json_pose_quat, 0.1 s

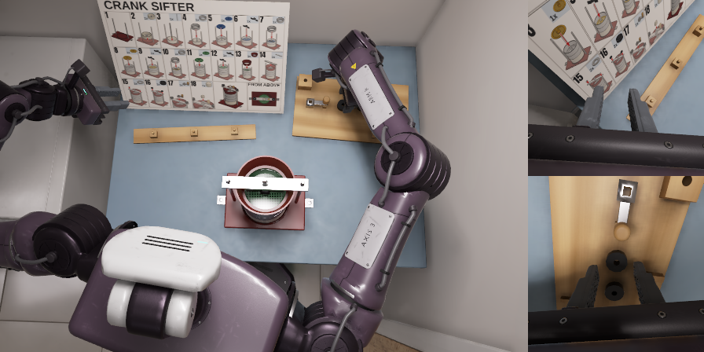R 617 -132 56, 0 0 -100, 88 47 0, 42. L 401 377 126, 52 -36 -78, -57 -82 0, 29. Base. Camera 115 -102 1109, 22 9 -97, 35 -94 0
{"right": {"position": [0.617, -0.132, 0.056], "rotation": [0.001, -0.514, -0.858, 0.001], "gripper": 0.042}, "left": {"position": [0.401, 0.377, 0.126], "rotation": [0.101, 0.900, -0.279, 0.318], "gripper": 0.029}, "base": [0.000, 0.000, 0.000]}

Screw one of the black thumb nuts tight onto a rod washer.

{"right": {"position": [0.617, -0.131, 0.034], "rotation": [0.001, -0.514, -0.858, 0.002]}}
